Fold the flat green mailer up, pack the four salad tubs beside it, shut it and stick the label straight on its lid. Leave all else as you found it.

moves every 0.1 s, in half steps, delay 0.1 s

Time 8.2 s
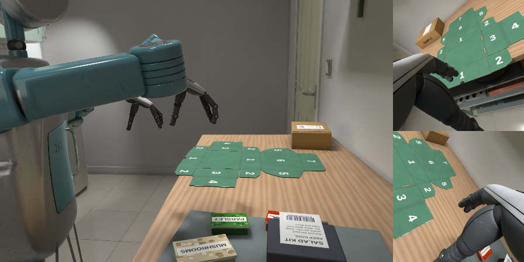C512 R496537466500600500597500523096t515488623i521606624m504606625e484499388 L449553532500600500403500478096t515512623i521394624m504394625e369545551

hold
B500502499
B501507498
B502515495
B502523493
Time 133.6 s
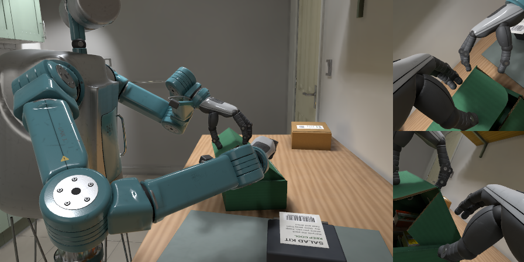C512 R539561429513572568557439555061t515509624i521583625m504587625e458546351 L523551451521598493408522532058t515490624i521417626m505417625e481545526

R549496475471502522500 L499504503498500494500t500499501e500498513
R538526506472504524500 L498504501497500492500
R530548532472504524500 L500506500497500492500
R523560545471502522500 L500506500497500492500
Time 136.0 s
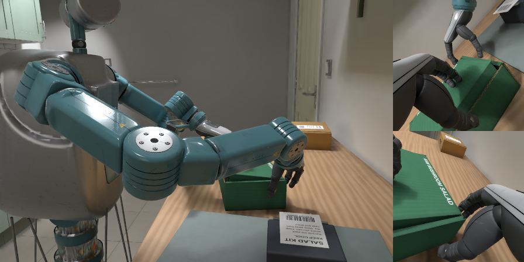C512 R552577434484593532573489568064t515508624i521586625m504587625e481536366 L519569457521597492409523535065t515493624i522413625m504411625e475553538

R509428470500504500500t500512500i500488500m500488500 L501522510503500508500
R502422455499516496500t500511500i500488500m500488500 L500514506
R493434447497528492500t500503500i500498500m500499500 L499506503t500502500i500498500m499501500
R488442443499534490500t500499500i500498500m500499500 L496480501500498500500
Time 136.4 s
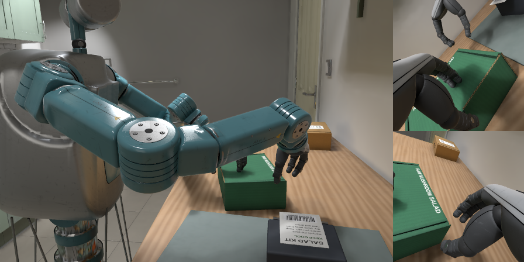C512 R553565428487594532576489564043t515518624i521576626m504576625e480531361 L519572459517598493409518536065t515493624i521414625m505412625e474553539

R483442442499534490500t500498500i500499500 L492448503
R482444441499534490500t500503500i500495500m500496500 L491424499497500497500m500500501
R484448444499532492500t500502500i500498500m500498500 L491426497499500496500m500499500
R491468465501520496500t500502500i500498500 L496454499
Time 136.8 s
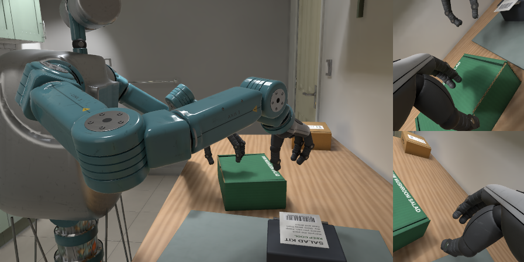C512 R550551414505595532590482540039t515519624i521572626m504574625e467523346 L518561459519598493409520535067t515494624i521412625m504413625e478549537

Rt500506499i500497499m500498499
R500500500500500500500t500502500i500501500m500499500
hold
B500501499
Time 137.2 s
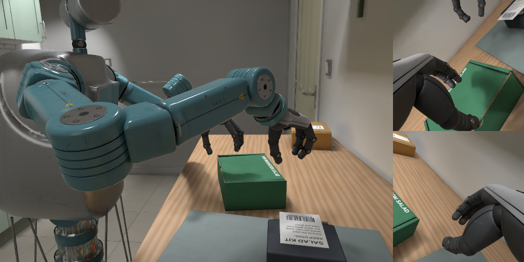C512 R550548411508594532592481534034t515523624i521571625m504572625e466522345 L517557460519598493409520535067t515495624i521412625m504412625e478548537

R500502500 B501507496
R501502502 L500500500 B502519489
B503532481
B504543474
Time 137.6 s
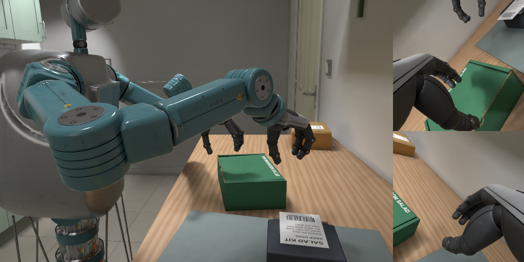C512 R549549412508594532592480533036t515522624i521572626m504572625e464522348 L517557461519598493409520537067t515495624i521412625m504412625e480548539

B506551468
B507557464
B508560463
B508560463
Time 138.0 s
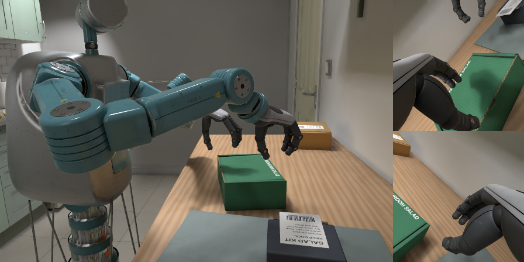C512 R544548421512594531595480524036t515522624i521572626m504572625e454522364 L518557472518598491413520545067t515495624i521412625m504412625e488548554

B507556465
B506550469
B505542474
B503531480
